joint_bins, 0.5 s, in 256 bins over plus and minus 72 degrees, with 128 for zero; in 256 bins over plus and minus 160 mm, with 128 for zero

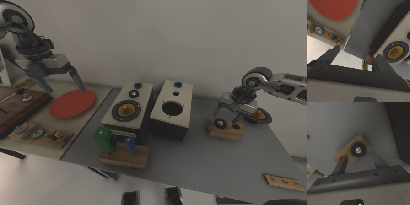R joints 74 77 -83 112 -96 83 -104, 377 -360 867, 0 0 -100, 65 76 0, 68. L joints 109 56 -98 94 -79 96 -142, 460 300 1014, 0 0 -100, 0 -100 0, 110. Torso joints 378. Base. Head -5 45. Camera 121 -7 1253, 70 -6 -71, -9 -100 0

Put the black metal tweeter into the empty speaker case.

123 127 126 127 124 122 128 159 128 128 128 128 128 128 128 255 128 128 128 128 128 128
